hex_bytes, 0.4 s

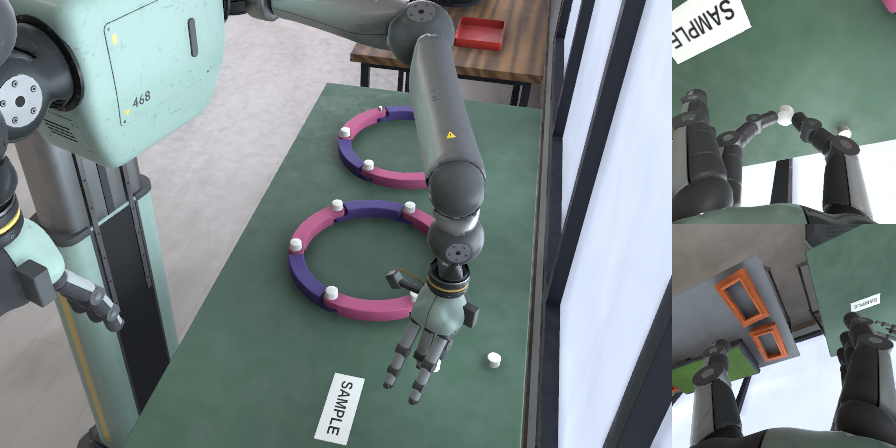R -267 495 426, 0 100 0, 52 0 85, 126, tips 0 -75 145, 23 74 147, 0 74 147, -23 74 147. L 158 863 747, -4 100 -6, 63 7 78, 15, tips 0 18 144, 23 -88 140, 0 -15 146, -23 -89 139. Base. Camera 934, 0 62 78, 100 -1 0

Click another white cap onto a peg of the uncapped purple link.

7FF8067FE800800800000800800800800800800800800800800800800A69BF76C7800800800FF6800800800800800800800800800800851836800800800
